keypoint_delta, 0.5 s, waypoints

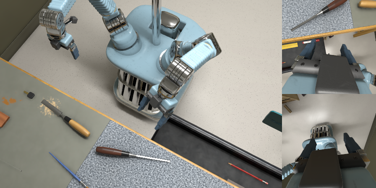R -379 1177 754, 0 100 0, -87 0 50, 94. L -13 1083 404, -44 82 -37, -65 0 76, 85. Camera 2079, -4 91 42, 100 4 0

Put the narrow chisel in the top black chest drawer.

R500500500 L403528423473472492452459476
